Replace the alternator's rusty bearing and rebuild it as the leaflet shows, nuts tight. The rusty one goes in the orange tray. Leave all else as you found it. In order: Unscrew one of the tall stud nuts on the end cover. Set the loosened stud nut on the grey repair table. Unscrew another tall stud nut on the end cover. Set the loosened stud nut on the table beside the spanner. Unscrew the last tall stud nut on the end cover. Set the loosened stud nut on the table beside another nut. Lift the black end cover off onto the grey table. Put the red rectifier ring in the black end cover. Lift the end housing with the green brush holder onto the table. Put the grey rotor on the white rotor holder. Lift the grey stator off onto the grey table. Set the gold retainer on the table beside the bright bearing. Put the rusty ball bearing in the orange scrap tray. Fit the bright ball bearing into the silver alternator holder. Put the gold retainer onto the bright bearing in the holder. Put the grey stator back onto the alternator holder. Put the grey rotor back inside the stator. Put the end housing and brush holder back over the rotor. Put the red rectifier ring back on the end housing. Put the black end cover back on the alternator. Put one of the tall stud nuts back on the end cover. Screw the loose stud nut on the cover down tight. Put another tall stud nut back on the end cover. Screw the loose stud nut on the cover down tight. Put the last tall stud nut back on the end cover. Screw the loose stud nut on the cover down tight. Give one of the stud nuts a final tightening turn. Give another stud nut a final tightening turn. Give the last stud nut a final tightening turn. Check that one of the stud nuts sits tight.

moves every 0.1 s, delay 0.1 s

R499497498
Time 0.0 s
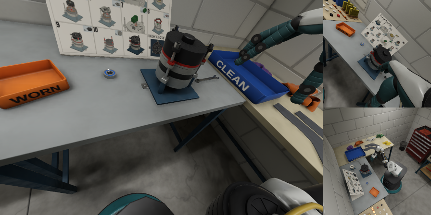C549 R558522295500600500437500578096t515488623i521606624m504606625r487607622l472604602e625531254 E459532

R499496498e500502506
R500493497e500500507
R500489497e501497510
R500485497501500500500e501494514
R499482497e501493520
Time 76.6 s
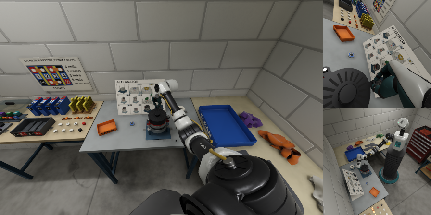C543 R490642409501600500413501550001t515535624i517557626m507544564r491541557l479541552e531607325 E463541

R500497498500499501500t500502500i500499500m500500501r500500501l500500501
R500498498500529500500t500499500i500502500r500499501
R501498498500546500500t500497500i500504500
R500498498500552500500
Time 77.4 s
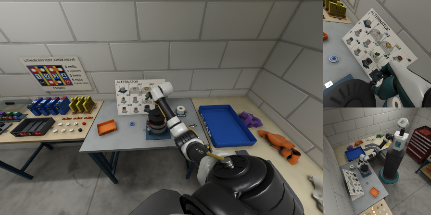C543 R491642409500600499480500598007t515531624i517561626m507544565r490541558l478541553e521618314 E463541

R499498498500560499500i499501500m500498504r500501504
R499498498500558499500t500505500i500494500m500500508r500500507l501499506
R500498498500548499500i500494500l500499504
R500497498500535499500t500505500i500494500
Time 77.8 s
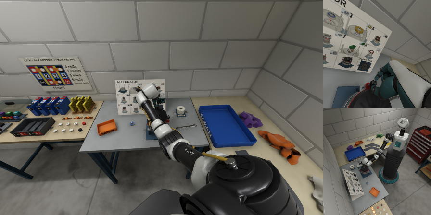C543 R491642409499600500557501582004t515532625i516560626m507543572r490541564l479539559e505611316 E463541

R500497498500511499500t500503499i500496499
R500498498500487499500t501508497i501492497m500500499r500500499l500500499
R501499499500464500500t502513496i502486495m500500497r500500497l501500497
R500498499500449500500t502515495i503485494
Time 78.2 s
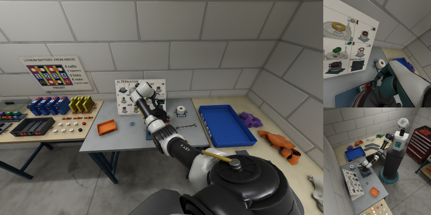C543 R491642409500600500562500579002t515534624i516558626m507544574r490540565l479539559e507612315 E463541

R500497499500441500500m500500497r500500497l501501497
R500497499500439500500t501515495m500500497r500500497l501500497
R499497499500440500500m500500497
R499498499500440501500m500500497r500500497l500500498
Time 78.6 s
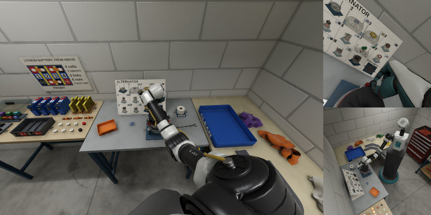C543 R491642409501600499486501599001t515534624i517557625m507544570r491540561l479539555e524618315 E463541

R499497499500443501500
R499497498500445501500m500500497r499501497l500500498
R499497498500448501500
R499497499499451501500t501514496l500500499
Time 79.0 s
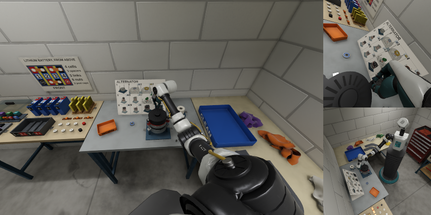C543 R491642409502600500421501561001t515535624i517557625m507544566r490541558l479539553e532610323 E463541

R500497499500474501500t501507498i501493498
R500497498500508501500t500499500i500501500m500500501r501500501l500500501
R501498498500536500500t500498500i500503500
R501498498500548500500t500497500i500504500
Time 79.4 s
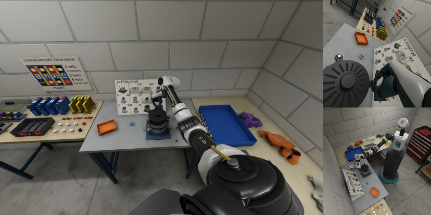C543 R491641409501600500411501545003t515533624i517558626m507544566r490541558l479539553e533609323 E463541

R500498498501553500500
R499498498501556500500t500499500
R499498498500559500500i499500500
R500499498500560500500i499501500m500500504r499500502l500500502
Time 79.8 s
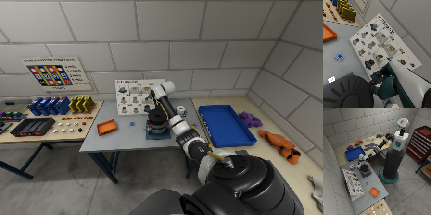C543 R491641409500600500465500594007t515531624i517562626m507544566r491541559l479539553e524618315 E463541

R500499499500561499500i499501500m500499505r499498503l500500503
R499498498500561499500i499501500m500500505r500498503
R499497498501555499500t500505500i500494500m499500505r500500506l501500504
R499498498501546499500i500494500
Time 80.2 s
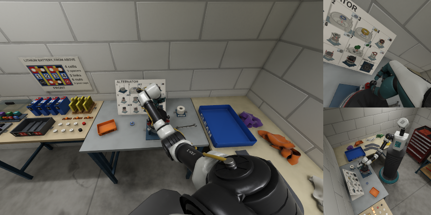C543 R491641409499600500546501589007t515531624i516563626m507544572r490539562l478539556e507613315 E463541

R500498498500528499500t500503500i500494500
R500498498499503499500t500503499i500497499l500500501
R501498498499479500500t501508497i501492497m500500498r500500499l500500499
R501498498500459500500t502513496i503487495m500500497r500500497l500500497
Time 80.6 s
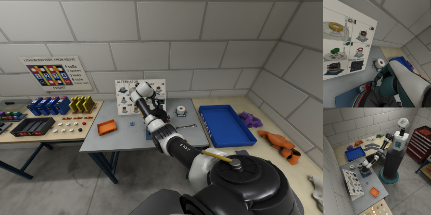C543 R491641409500600500568500574003t515533625i516558626m506544575r490540566l479539559e505610316 E463541

R500498499500446500500t502515495i503485494
R500498499500441500500t501515495m500500497r500500497l501500497
R499498499500440500500m500500497r500500497l501501498
R499498499500439501500m500500497r500500497l501501498
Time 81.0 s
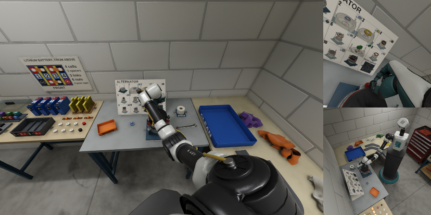C543 R491642409501600499501501600001t516534624i517557625m506544571r490540563l479539556e521618314 E463541

R499497499500440501500m500500497r500500497l500500498
R499497499500444501500
R499497498500446501500m501500497r500501497l500500498
R499497498500449501500
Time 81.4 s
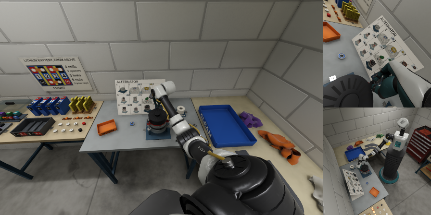C543 R491642409501600500429501570001t515534624i517557625m506544567r491540559l479540554e532612321 E463541

R499497499499454501500t501511496i501489496m500500498
R500497499500484501500t500504499i500496499m499500500r500499501
R500497498500518501500t500499500i500501500m499500502l500500501
R501498498500542500500t499498500i500504500
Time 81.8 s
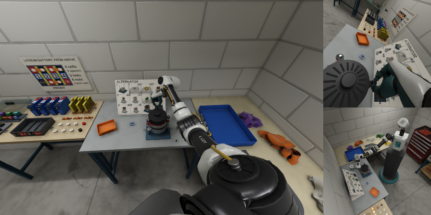C543 R491641409501600500407501537002t516533624i517557625m506544566r491540558l479540552e532607325 E463541

R501498498500549500500t500497500
R500498498501553500500
R499498498501558500500t501500500
R499498498500560500500t500501500
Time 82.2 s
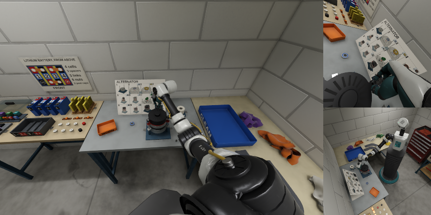C543 R491641409501600500452500588007t515530624i517561625m506544568r491540559l479540553e527617316 E463541

R499499498500560500500i499501500m500500502r500500502l500500502
R500499498500561499500i499502500m500499503l501498503
R500498498500560499500m500499504r499501504
R499497498500552499500t500499500m500499503r499501504l500499503
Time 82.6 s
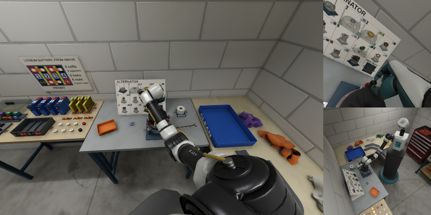C543 R491641409499600500534501594006t515531624i516562625m506543570r491540561l479539555e510615314 E463541

R499498498500542499500m500500502
R500498498500527499500m500501502r500500502
R500498498500512499500r500500502l500501501
Rl501501501
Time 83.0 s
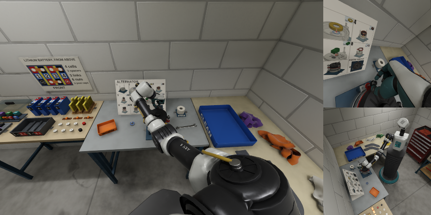C543 R492641409500600500575500566007t515531624i516563625m506543573r490540565l478538558e502607318 E463541

Rm500500501
Rl500500501
Rt500505500i500495500l500500501
R500498498500499500500
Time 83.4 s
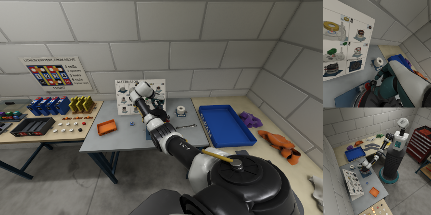C543 R491641409501600500576500565006t515531624i516562625m506544574r490541566l478539559e502606318 E463541

Ri500495500
R501498499500499500500t500499500i500497500
R501498499500497500500t500505498i501494498
R500498499500488500500t501511496i502490496m500500497r500500497l500500497
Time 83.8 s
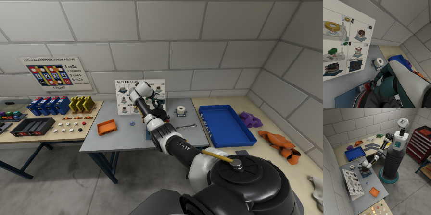C543 R492641409501600500574500567003t515533625i516558626m506544574r490541566l479539560e502607318 E463541

R500499498500477500500t501516495i502487495l501500497
R500498499500461500500m500500497r500500497
R500498499500449500500m500500497r500500497l501501497
R500498499500442501500m500500497
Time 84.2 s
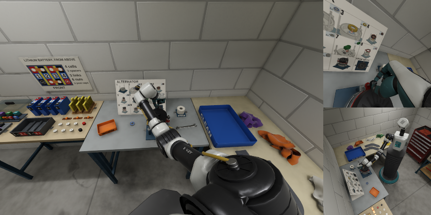C543 R492641409501600499534500594001t515535624i516557625m506544570r490540562l479539556e512616314 E463541

R500498499500441501500m500500497r500500497
R499498499500440500500m500500497r500501497l500500498
R499498499500441500500
R499498499500444501500m500500497r500501497l500501498
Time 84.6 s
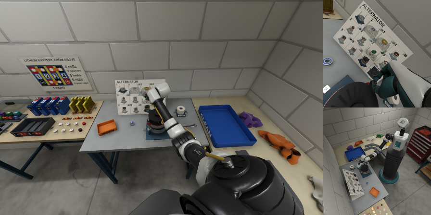C543 R491641409502600500454501589001t515535624i516558625m506544567r490541559l479540553e528617317 E463541

R499498499499447501500
R499498499499449501500m500500497r500501498l500501498
R499498499499452501500t501512496i502489496
R500498498500478501500t500506498i501495498m500500499l500501500
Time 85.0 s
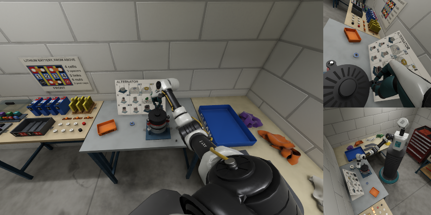C543 R490641409501600500407501537001t516535624i516558625m506544564r490542557l478541551e530605326 E463541

R500498498500513501500t499500500i500501500m500500502r500499501l500500501
R501498498500538500500t499498500i499503500m500500502
R501498498500549500500t500497500i499503500
R500498498500553500500
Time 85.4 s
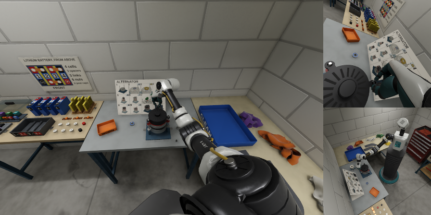C543 R491641409501600500427501568005t515532624i515561625m506544566r490541558l478541552e532613320 E463541

R499498498500557500500t501499500
R499498498501559500500
R499499498501560500500i500501500m500500502r500500502l500500502
R500499498500560499500m500501503r500498503
